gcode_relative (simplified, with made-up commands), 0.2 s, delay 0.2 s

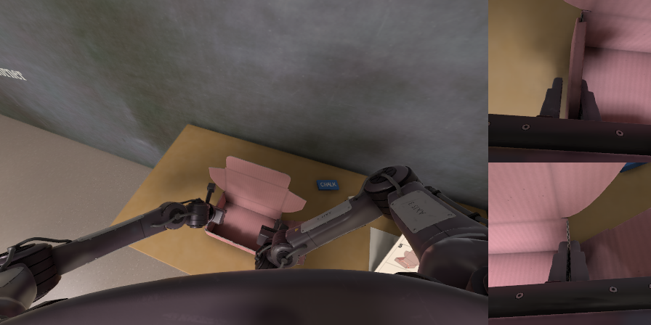R 353 -149 64, 74 -33 -59, -41 -91 0, 2. L 431 82 33, 39 -19 -90, -42 -91 0, 18. Base. Camera 126 -5 802, 57 -4 -82, -7 -100 0

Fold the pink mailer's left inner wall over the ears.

T1 G91 G1 X0.0 Y0.0 Z0.0 A0.0 B0.0 C0.0 S0.2
T2 G91 G1 X-0.3 Y-0.2 Z0.1 A0.4 B0.1 C0.0 S0.0
